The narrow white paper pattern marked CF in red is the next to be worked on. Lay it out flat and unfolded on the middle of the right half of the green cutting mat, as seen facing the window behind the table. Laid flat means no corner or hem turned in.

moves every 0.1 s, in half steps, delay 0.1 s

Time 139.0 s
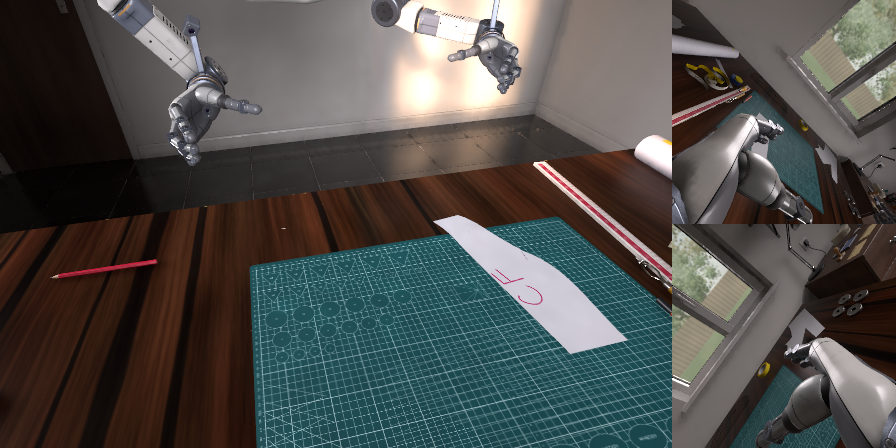C536 R454552386576508435435510425096t515488623i521606624m504606625r487607622l472604602e408495414 L567550451424511436435493576096t515512623i521394624m504394625r487393622l472396602e532532533

hold
Rt505503501i501504499m500501500
Rt529521502i504516492m500511498r499504499
Rt553554491i508526485m501529491r497517493l495505497
Rt550583470i511532477m501538484r493526487l489509493
Rt529576464i509527476m502535479r492529482l486515486
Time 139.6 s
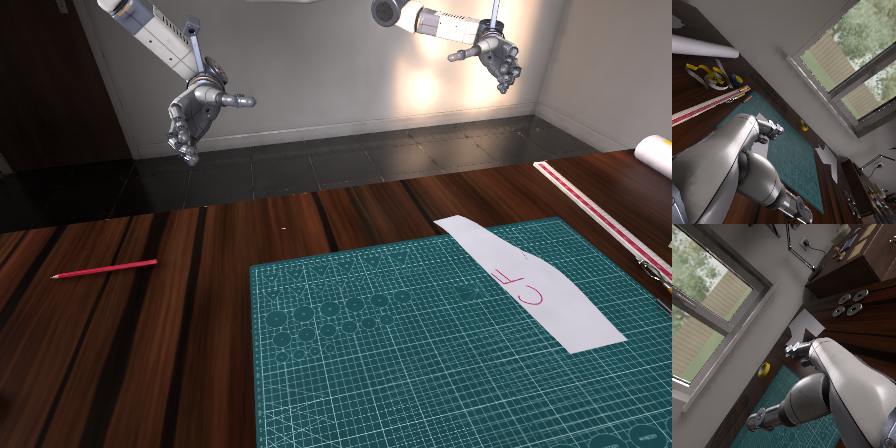C536 R455552386576508435435510425096t544507625i525618619m504619623r486612620l471605602e408495414 L567550451424511436435493576096t515512623i521394624m504394625r487393622l472396602e532532533

Rt504549472m501522482r493524479l486513486
Rt494523485i502507491m501512487r496515484l489509489
Rt493510495i501505494
Rt497505498i501503496m500501498r499504495l496503496
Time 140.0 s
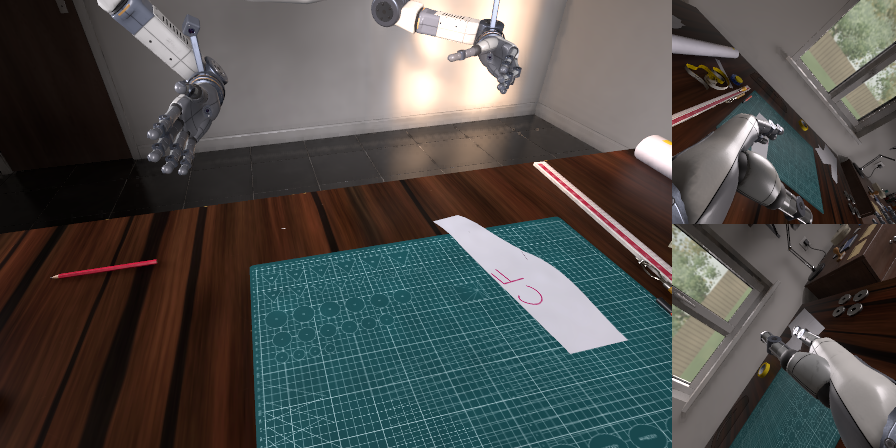C536 R454552386576508435435510425051t572583589i533642598m506655600r478643599l455619589e408495414 L567550451424511436436493576096t515512623i521394624m504394625r487393622l472396602e532532533

R518502499496498506500i499492508m500488513r501492508l500494505 L500498500
R546506499493492515500m500488513 L500496500
R570510499492488523500i499493507m500486513r501490509l502492507 L500494500
R586514498488486529500i499495504m500484512r502485511l504486509 L500492500
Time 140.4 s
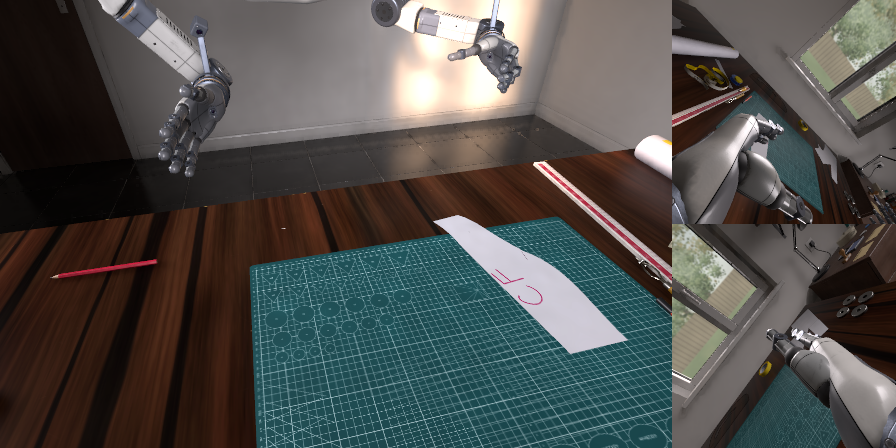C536 R459553386577511437436504423039t569588587i533635606m506648608r478639604l453615592e409497415 L567550451424511436436494576096t515512623i521394624m504394625r487393622l472396602e532532534

R592514497486484531500i500495503m500480513r502481512l505483510 L500490500
R592514497486482533500i500495503m500477512r503477513l503488507 L500490500
R590514497486482533500i499494503m500488506r501488506l502491504 L500492500
R590514495486484533500i499493502m500491503r501491503l501495502 L500492500
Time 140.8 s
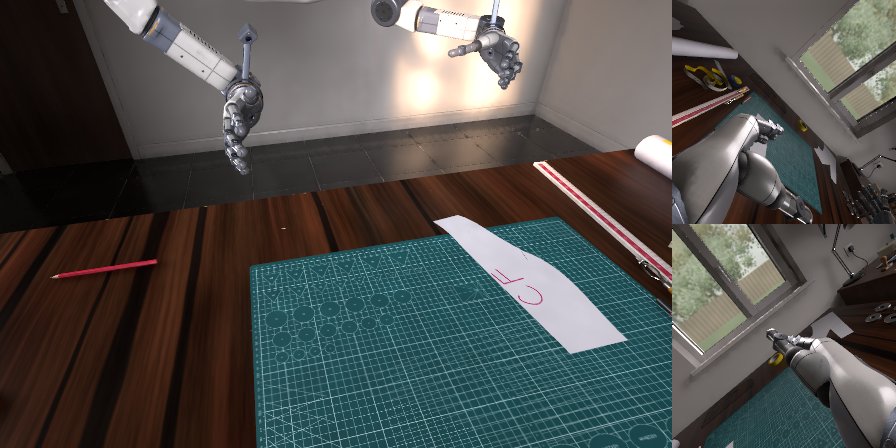C536 R478556386580523445447484417023t569588587i532625614m506626623r481618618l457598603e413505416 L567548451424511436435494576096t515512623i521394624m504394625r487393622l472396602e532532534

R588514495488484533500i499492502 L500490500
R586514496488484533500i499489503m500497501e537528489 L500490500
R584514494486484531500i500502498m500497501r500497501 L500492500
R584512494486484531500i499495502m500500501r500500501 L500492500
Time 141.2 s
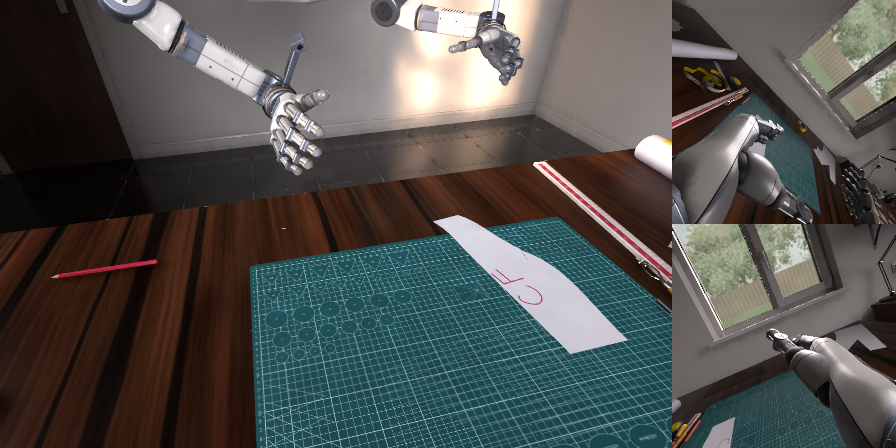C536 R498560386579538451464464414013t569588587i530614618m506617626r482610621l458594604e421512415 L567546451424511436435494576096t515512623i521394624m504394625r487393622l472396602e532532535

R586512494488484533500 L500490500
R586510492488484533500m500501500r500501500 L500490500
R584510492486484531500 L500492500
R582510492486482531500 L500492500
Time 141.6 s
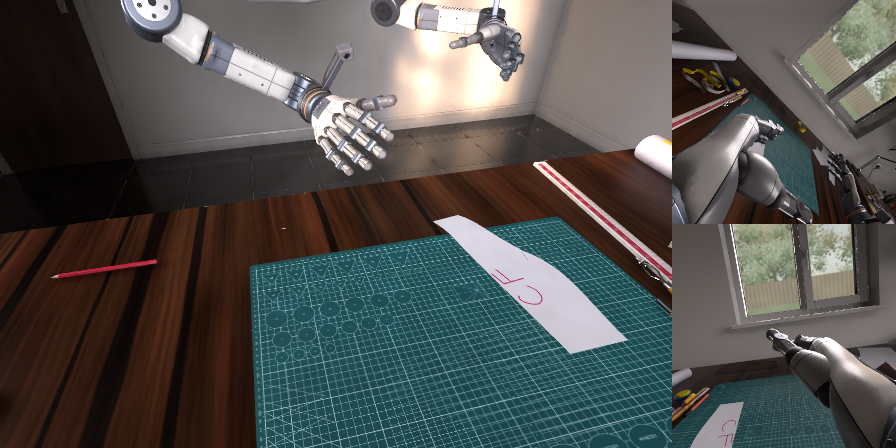C536 R517564384574551456485450415011t569588587i529610620m506617627r482610621l458593604e430518414 L567544451424511436435494576096t515512623i521394624m504394625r487393622l472396602e532532535

R582510492486482533500 L500490500
R579508490486484533500 L500490500
R583508490486484531500e561510485 L500492500
R579508488488484531500 L500492500
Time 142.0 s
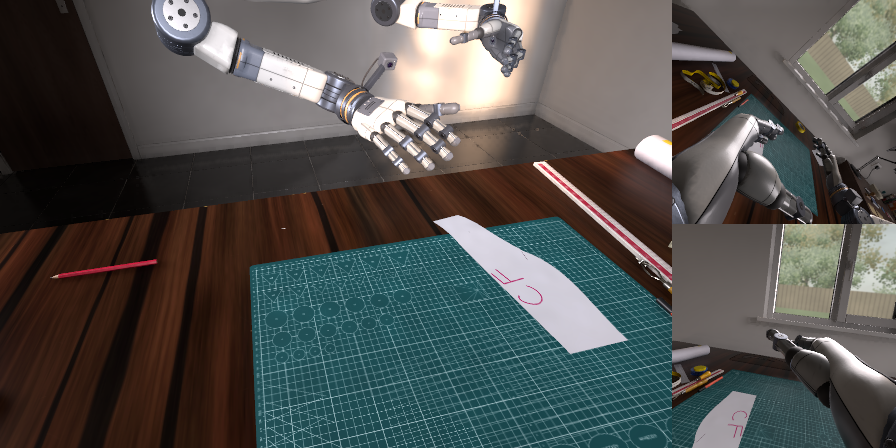C536 R535566382565564459509440420010t569588587i529610620m506617627r482609621l458593604e441522412 L567542451424511436435494576096t515512623i521394624m504394625r487393622l472396602e532532536

R579506488486484531500 L500490500
R579504488486484531500 L500490500
R581504488486484531500 L500492500
R579504488488486531500 L500492500
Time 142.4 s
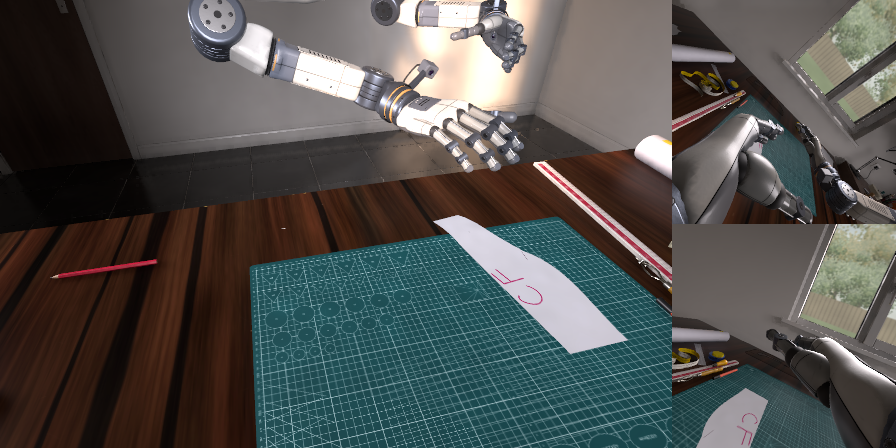C536 R552568380554574460533437429010t569588587i529610620m506617627r482610621l458593604e455523410 L567540451424511436435494576096t515512623i521394624m504394625r487393622l472396602e532532536

R567502489490488529500 L500492500
R554500492492490523500 L500494500
R534500495495492512500 L500496500
hold
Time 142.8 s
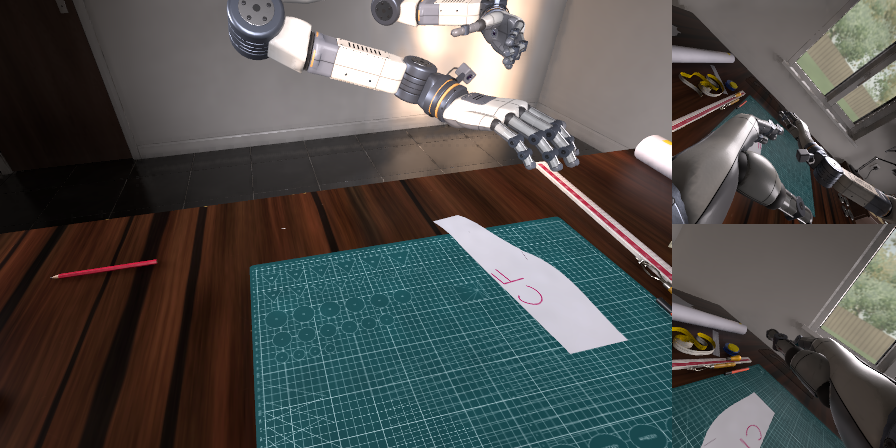C536 R567569378542581458552441438010t569588587i529610620m506617627r482610621l458593604e469522409 L567538451424511436435494576096t515512623i521394624m504394625r487393622l472396602e532532536

hold
hold
hold
hold
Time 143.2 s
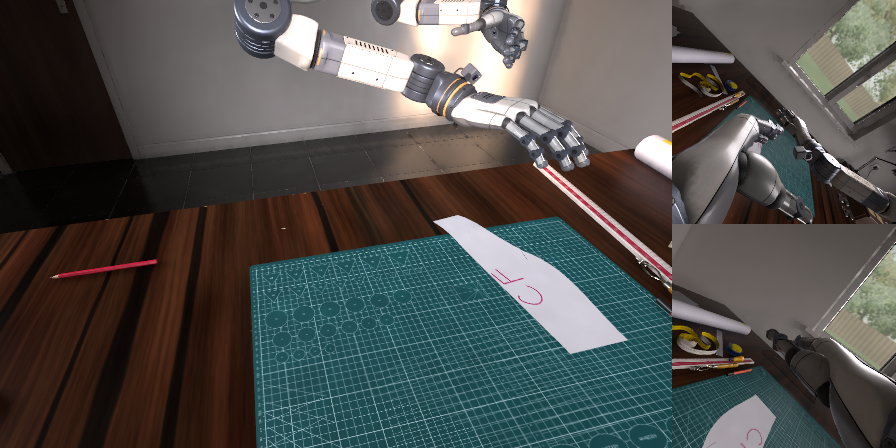C536 R568569377541581458554441440010t569588587i529610620m506617627r482610621l458593604e471522409 L567538451424511436435494576096t515512623i521394624m504394625r487393622l472396602e532532536

R498502498
hold
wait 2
R500504500 L500504500
R500512500e502510496 L500512500e500512500
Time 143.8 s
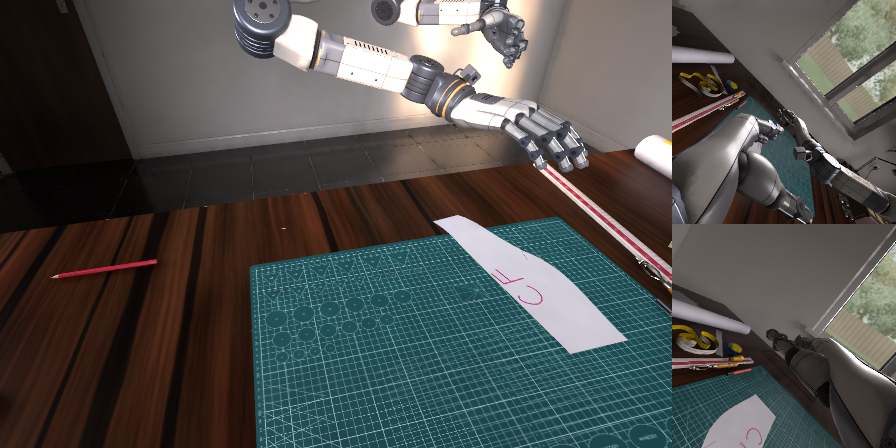C536 R568570377541581458554441440010t569588587i529610620m506617627r482610621l458593604e470522409 L567538451424511436435494576096t515512623i521394624m504394625r487393622l472396602e532532536

R500524500e502524496 L500524500e500526502
R500534500e500536498 L500534500e500538502
R502542500e502542502 L500544500e500542500
R502552500e504546504 L500554500e500544498
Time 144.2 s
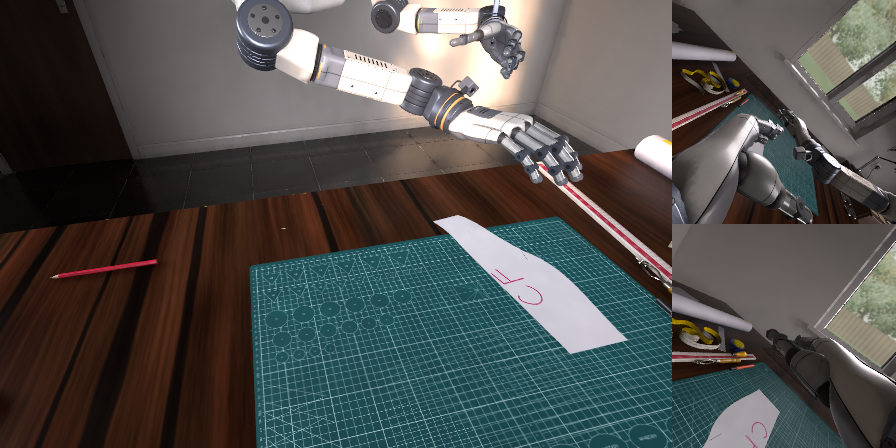C536 R568576377541581458554441439010t569588587i529610620m506617627r482610621l458593604e470526408 L567544451424511436435494576096t515512623i521394624m504394625r487393622l472396602e532537537

R500550500e504544504 L500550500e500542498
R500544500e502542502 L500544500e500540498
R500540500e500540500 L500540500e500540500
R500538500e500540498 L500538500e500542500
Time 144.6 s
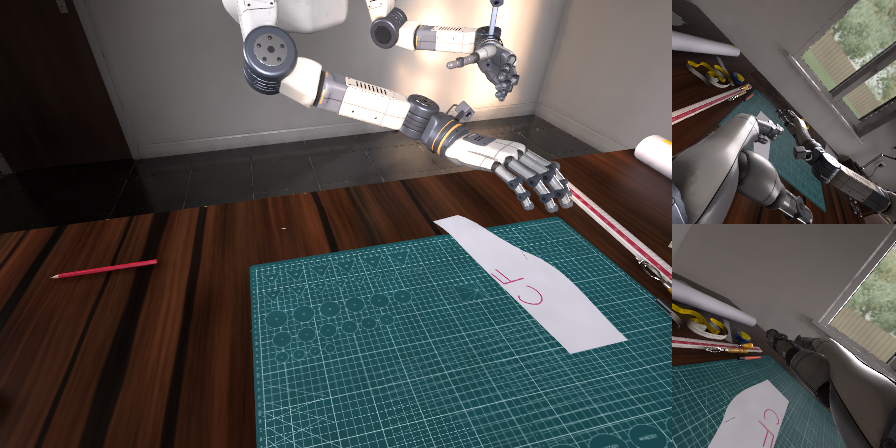C536 R568586377541581458554441440010t569588587i529610620m506617627r482610621l458593604e471536409 L567555451424511436435494576096t515512623i521394624m504394625r487393622l472396602e532546536

R500538500e500540498 L500538500e500542500
R500542500e500542500 L500540500e500542500
R498544500e500542500 L500542500e500542500
R500542500e500542500 L500542500e500542500
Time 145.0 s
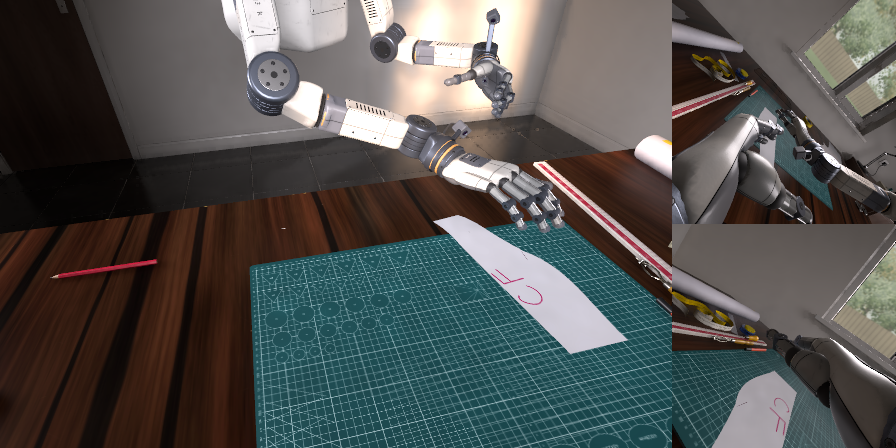C536 R568595377541581458554441440010t569588587i529610620m506617627r482610621l458593604e471545409 L567564451424511436435494576096t515512623i521394624m504394625r487393622l472396602e532555536

R500538498e500540500 L500540500e500540500
R500538500e500540500 L500538500e500540500
R500540500e500540500 L500540500e500540500
R500542500e500540500 L500540500e500540500
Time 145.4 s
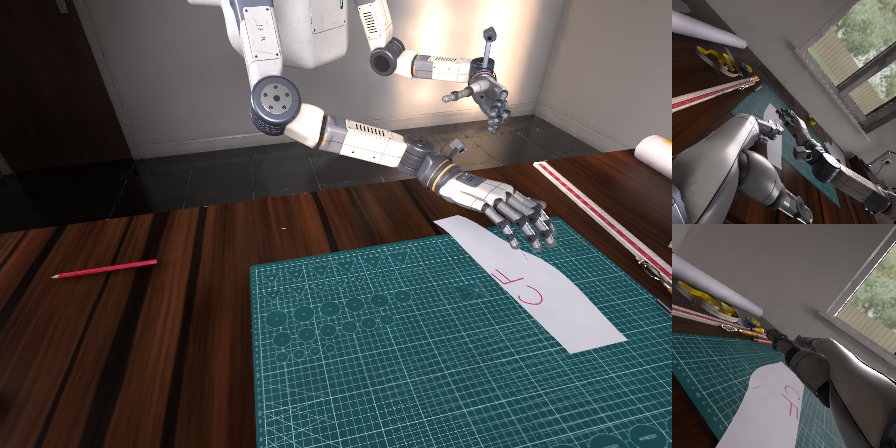C536 R568604377541581458554441440010t569588587i529610620m506617627r482610621l458593604e471554409 L567572451424511436435494576096t515512623i521394624m504394625r487393622l472396602e532564536

R500540500e500540500 L500540500e500540500
R500538500e500540500 L500538500e500540502
R500532500e498538496 L500532500e502540502
R500520500e498530494 L500520500e502532504
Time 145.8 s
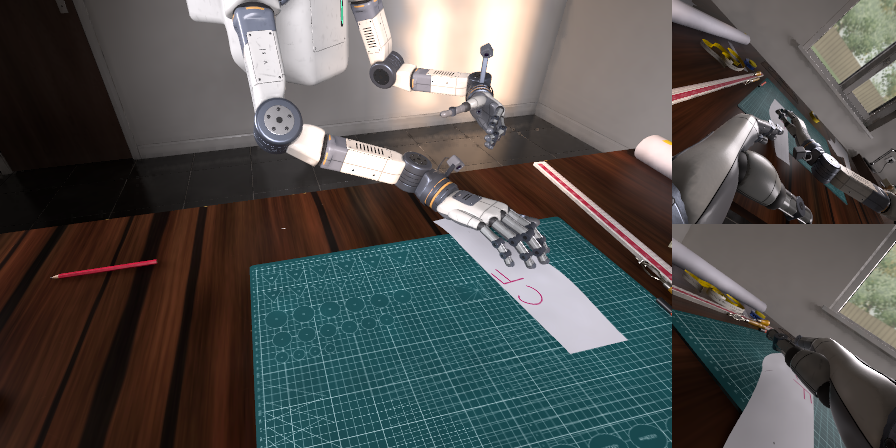C536 R568613377541581458554441440010t569588587i529610620m506617627r482610621l458593604e471563409 L567581451424511436435494576096t515512623i521394624m504394625r487393622l472396602e532573536

R500508500 Le500516502
hold
L500502500
hold
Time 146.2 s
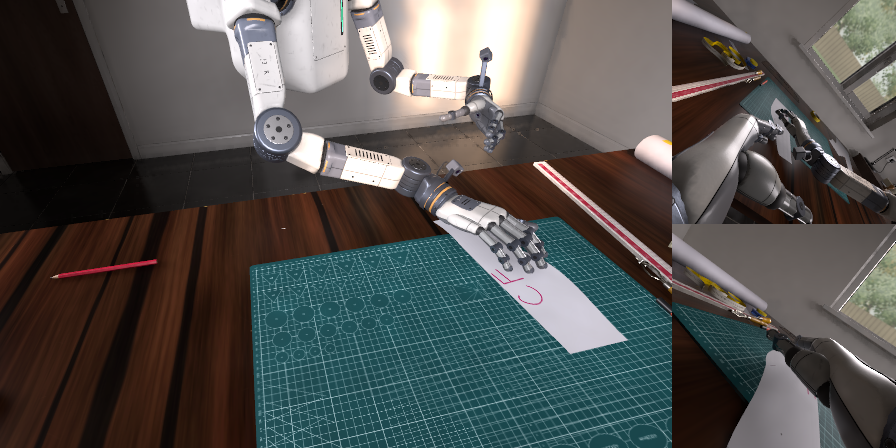C536 R568614377541581458554441440010t569588587i529610620m506617627r482610621l458593604e470567408 L567582451424511436435494576096t515512623i521394624m504394625r487393622l472396602e532577537

hold
hold
R500506500
R500510500
R500512500
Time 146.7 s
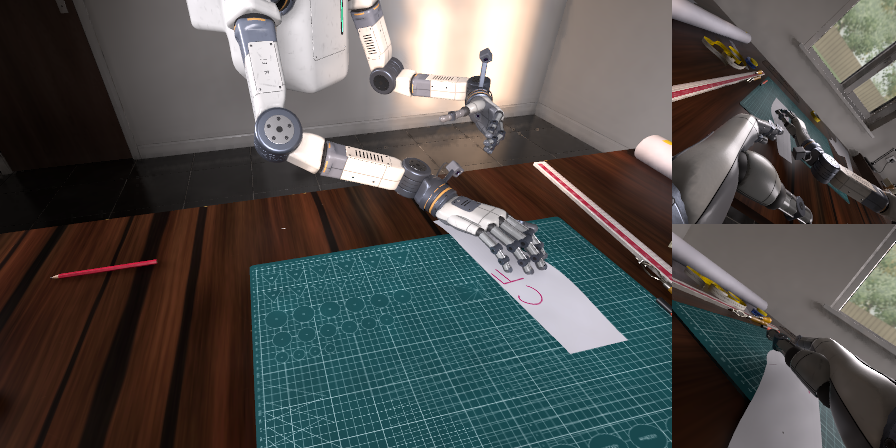C536 R568615377541581458554441439010t569588587i529610620m506617627r482610621l458593604e471567408 L567583451424511436435494576096t515512623i521394624m504394625r487393622l472396602e532577536

R500512500
R498512500
R500512500
R500512500
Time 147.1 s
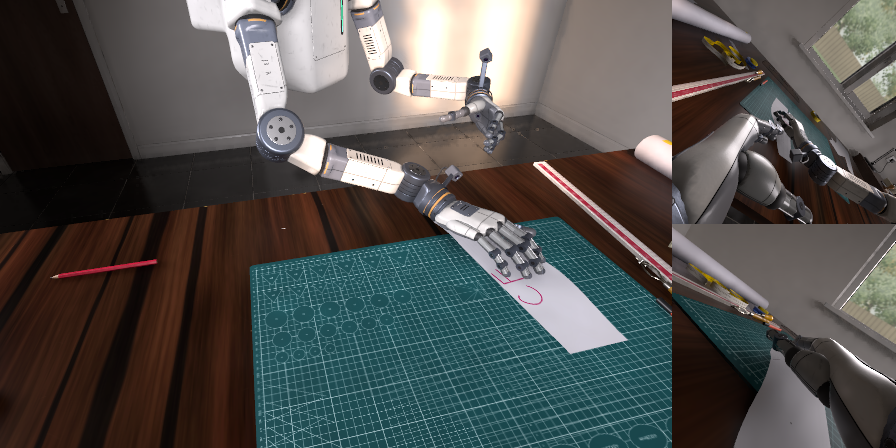C536 R568618377542581458554441440010t569588587i529610620m506617627r482610621l458593604e471567409 L567583451424511436435494576096t515512623i521394624m504394625r487393622l472396602e532577536

R500512500
R500512500
R500514500500500502500m500499500
R500500500500500500500
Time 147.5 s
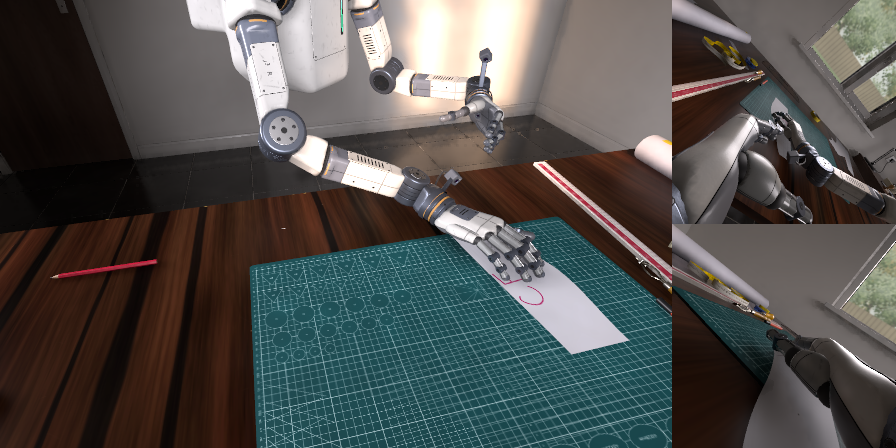C536 R568619377542580458554440440012t569588587i529610620m506619626r481612620l458593604e472568410 L567583451424511436435494576096t515512623i521394624m504394625r487393622l472396602e532577536

Rr500497501
R500498498502500502500m500497501r500497501
hold
hold
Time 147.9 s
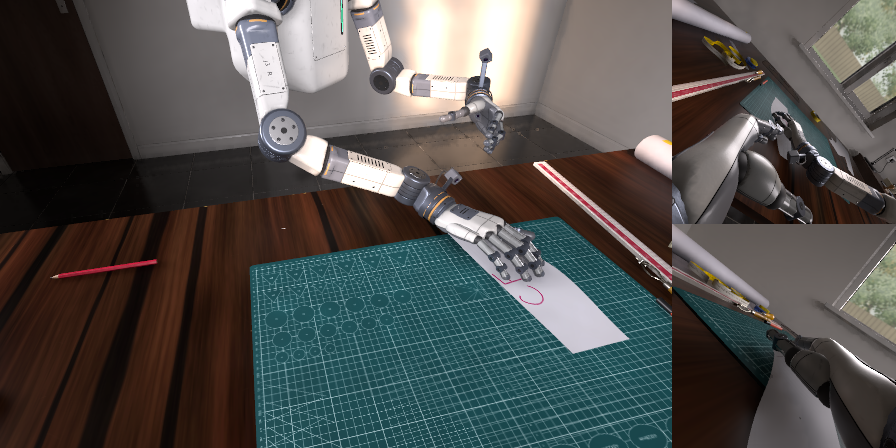C536 R568619377541581458554441440011t569588587i529610620m506617626r481610621l458593604e472568410 L567583451424511436435494576096t515512623i521394624m504394625r487393622l472396602e532577536

hold
R496502498
R485502491
R472504480500502500500
R460504469500504500500m499498501
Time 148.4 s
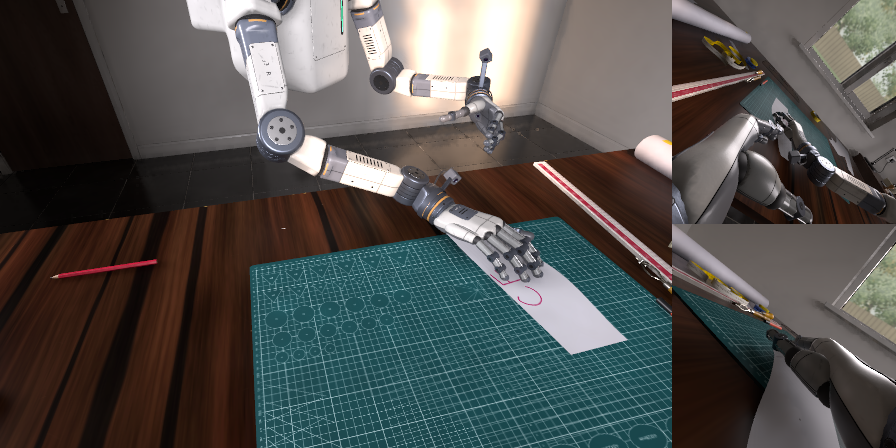C536 R567619376541581458554441440011t569588587i529610620m506617627r482610621l458593604e471568409 L567583451424511436435494576096t515512623i521394624m504394625r487393622l472396602e532577536

R449504462
R438504454502504502500
R432504449502506502500r501498501
R426506445502506500500m500497501
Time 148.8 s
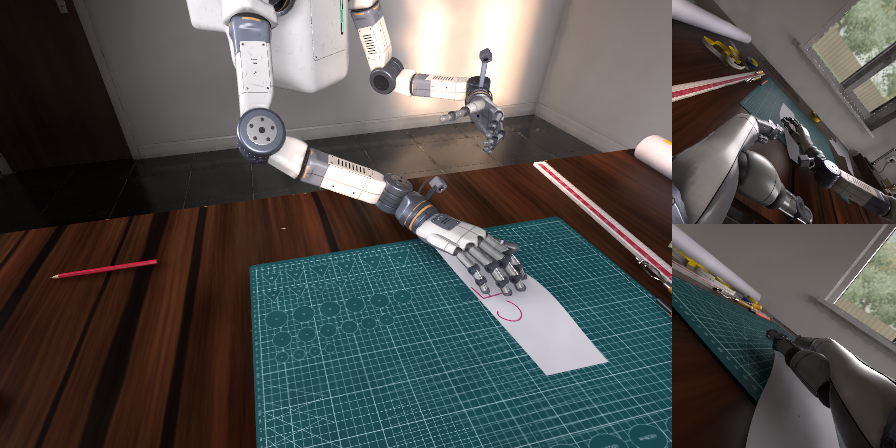C536 R556619368540581456553441439011t569588587i529610620m505618627r481610621l458593604e462566406 L567583451424511436435494576096t515512623i521394624m504394625r487393622l472396602e532577536

R423506442500506500500
R423506442502506500500m499496501r500497501
R421506442502506500500m499496501
R422506444502506502500
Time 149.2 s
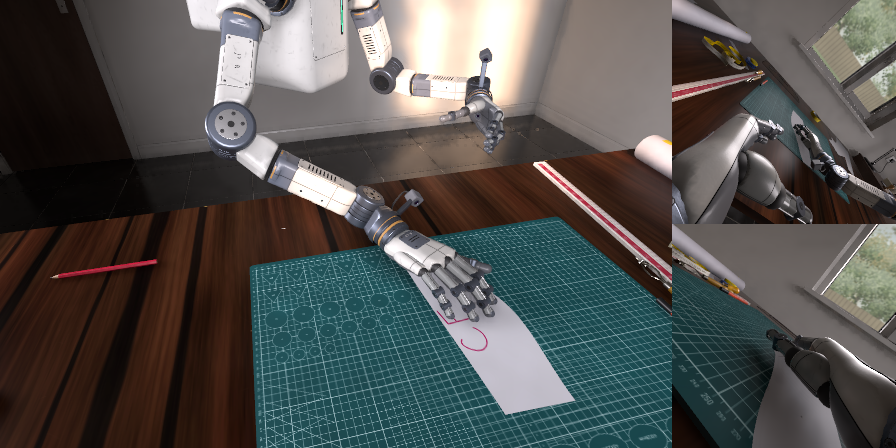C536 R541619356539580455550440437011t569588587i529610620m506618626r482611621l458593604e451561402 L567583451424511436435494576096t515512623i521394624m504394625r487393622l472396602e532577536

R419506442502506502500m499496501r500497501
R424506444502506502500r500496501
R424506444502506502500
R430506447504506500500
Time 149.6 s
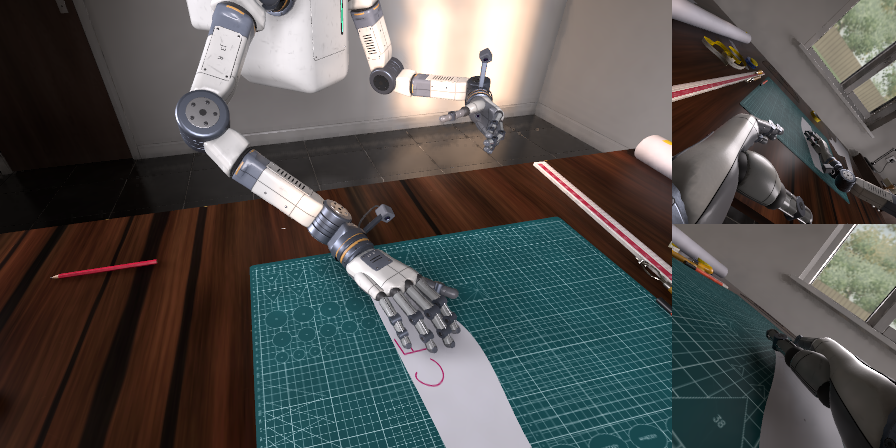C536 R524619343537580453547440435011t569588587i529610620m506617626r482610621l458593604e443556399 L567583451424511436435494576096t515512623i521394624m504394625r487393622l472396602e532577536

R441506456504506500500m499496502
R453508467
R468508478502502502500
R481508487
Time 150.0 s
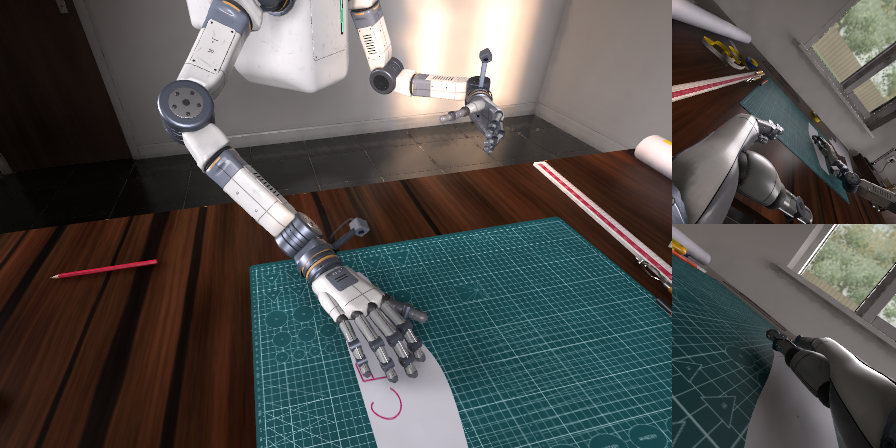C536 R511619334535580452545440434010t569588587i529610620m506617627r482610621l458593604e438552398 L567583451424511436435494576096t515512623i521394624m504394625r487393622l472396602e532577536

Rr499497501
hold
hold
R500498500
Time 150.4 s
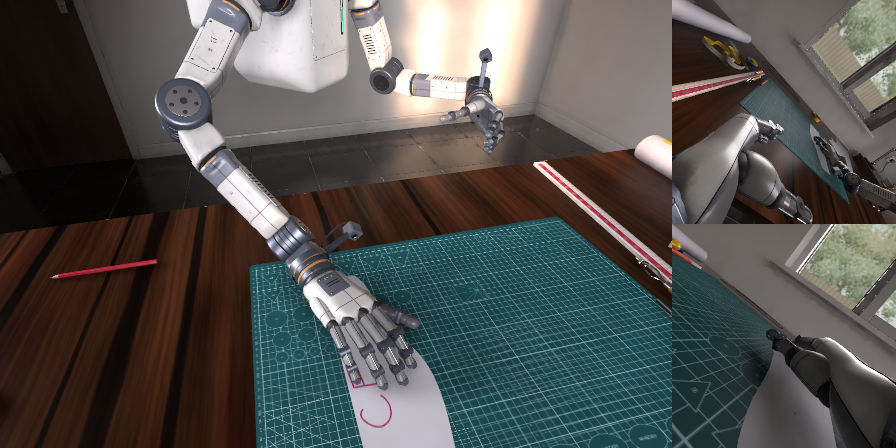C536 R509619332535580451545440433011t569588587i529610620m505617627r482609621l458593604e438551397 L567583451424511436435494576096t515512623i521394624m504394625r487393622l472396602e532577536

R502488500
R502472500
R500454502i502512494m500514494r499515494l497510495
R496436506i504528483m501533482r498527486l495521488
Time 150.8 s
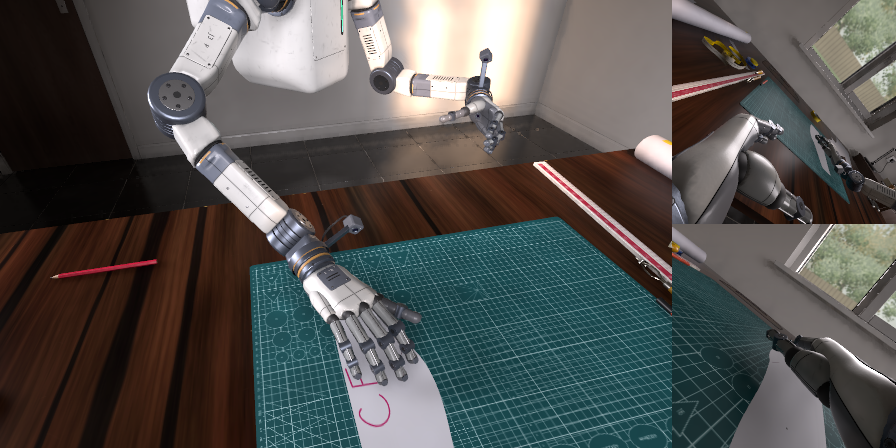C536 R509615332534581452545441433009t569588587i529610620m505613628r481607622l458594604e436549396 L567583451424511436435494576096t515512623i521394624m504394625r487393622l472396602e532577536

R493424513i505533476m501535478r497533478l494525483
R488420521i503520484m501528476l496517486
R482420529i502511488m500515484r498515486l497511488
R479428536r499508492
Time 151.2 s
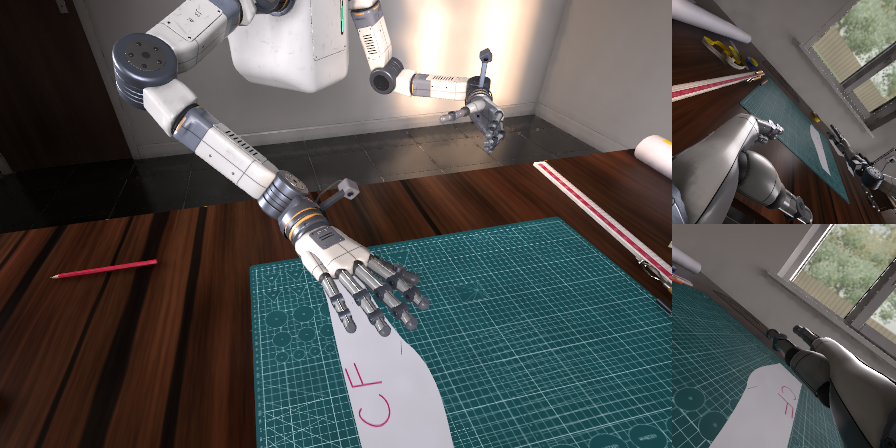C536 R507598335534581452545441432044t569588587i534642598m506652603r478641601l452619588e429535393 L567583451424511436435494576096t515512623i521394624m504394625r487393622l472396602e532577536

R475438540r499505494
R475450538
R476464534
R484478523
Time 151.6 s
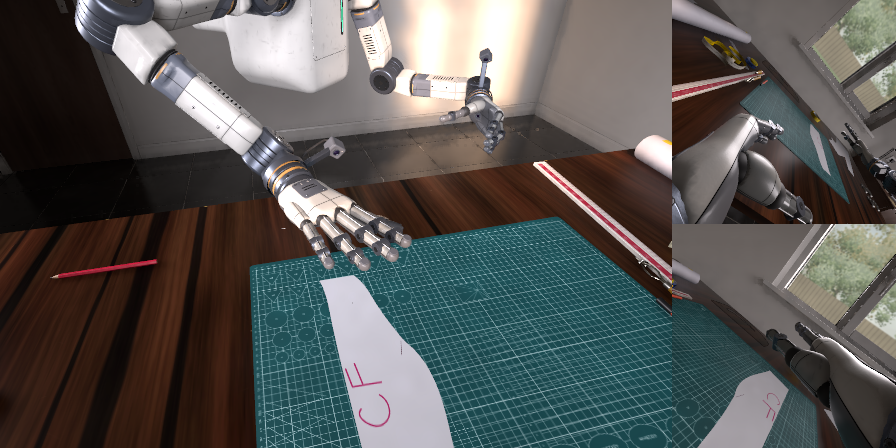C536 R501586343534581452544441432049t569588587i535646593m506657597r477647595l451624582e426515390 L567583451424511436435494576096t515512623i521394624m504394625r487393622l472396602e532577536

R491486515
hold
R498498502
hold
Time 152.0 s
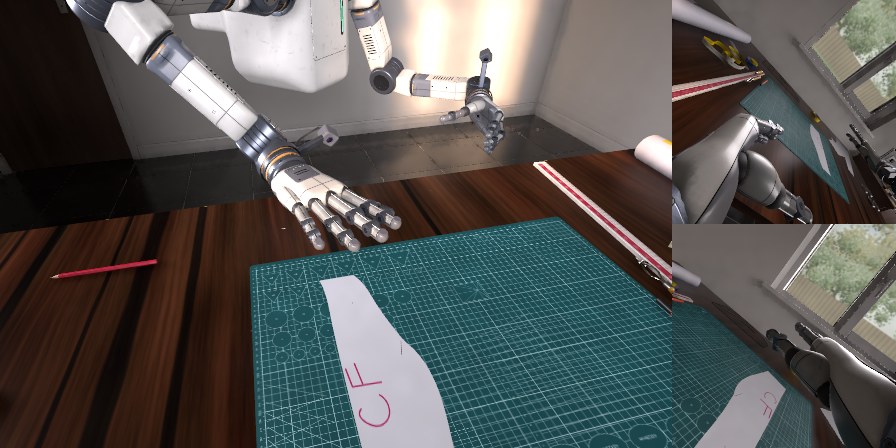C536 R499583346534581452544441432049t569588587i535646593m506657597r477646596l451624582e427509390 L567583451424511436435494576096t515512623i521394624m504394625r487393622l472396602e532577536

hold
hold
hold
R502500500
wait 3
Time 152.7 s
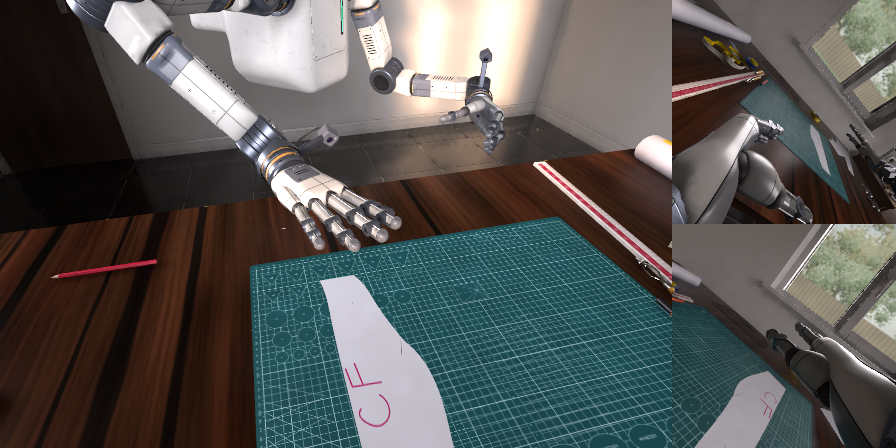C536 R499583346534581452544441432049t569588587i535646593m506657597r477646595l451624582e427509390 L567583451424511436435494576096t515512623i521394624m504394625r487393622l472396602e532577536

hold
hold
hold
hold
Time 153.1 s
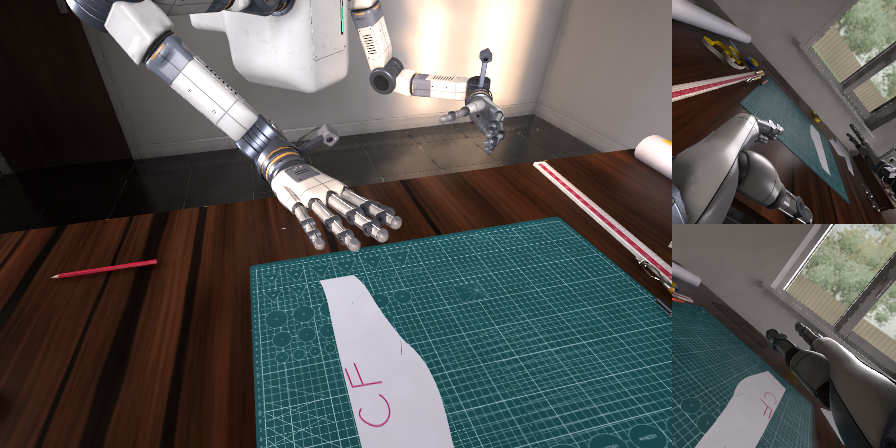C536 R499583346534581452544441432049t569588587i535646593m506657597r477647595l451624582e427509390 L567583451424511436435494576096t515512623i521394624m504394625r487393622l472396602e532577536

hold
hold
hold
hold
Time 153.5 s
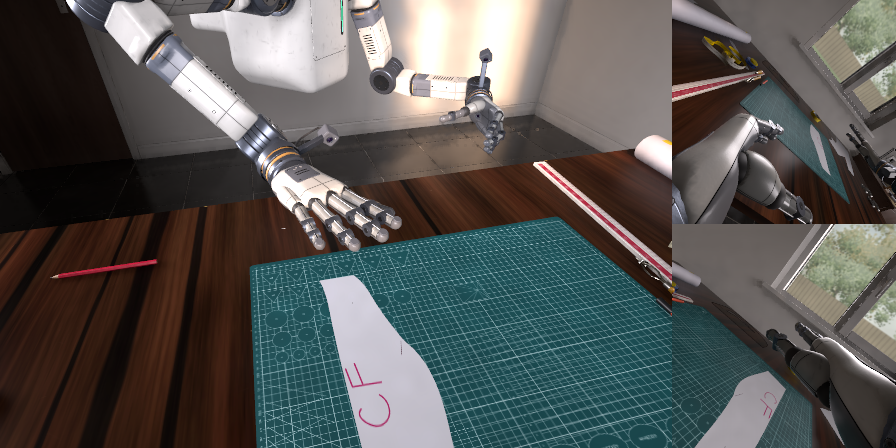C536 R499583346534581452544441432049t569588587i535646593m506657597r477647595l451624582e427509390 L567583451424511436435494576096t515512623i521394624m504394625r487393622l472396602e532577536

done
